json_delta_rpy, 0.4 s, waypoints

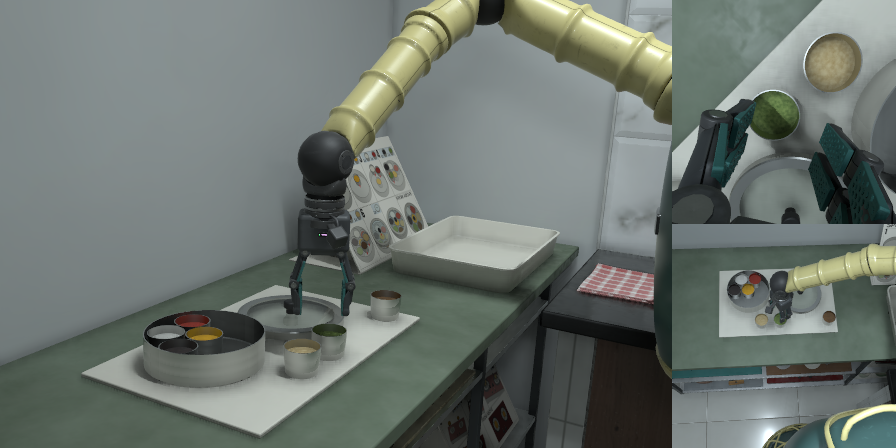R 677 55 99, 0 0 -100, 91 42 0, 63. Base. Camera 208 1082 498, 39 -89 -23, -91 -41 4

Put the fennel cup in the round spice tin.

{"arm": {"position": {"x": -10.1, "y": -9.8, "z": -5.0}, "rotation": {"roll": -0.3, "pitch": 0.3, "yaw": 1.7}}, "base": {"forward": 0.2, "left": 0.0, "turn_left": 0.0}}
